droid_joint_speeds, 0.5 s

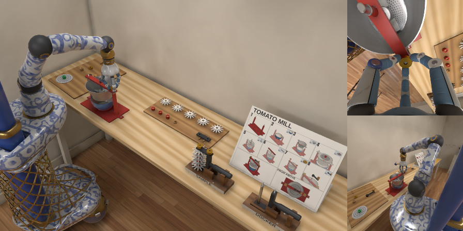R joints -64 -37 -98 112 -41 68 59, 287 -323 985, -1 -1 -100, 24 -97 1, 26, tips 0 -19 147, 20 10 147, -18 12 147. Torso joints 510. Base. Camera -927 -1212 1987, 71 32 -63, 40 -91 0

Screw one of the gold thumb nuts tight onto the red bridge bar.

[-0.11, 0.28, -0.30, 0.00, 0.31, -0.18, 1.09, 0.95, 0.000, 0.024, -0.010, -0.030, -0.009, -0.015, 0.023, -0.019, -0.014, 0.000, 0.000, 0.000, 0.000]
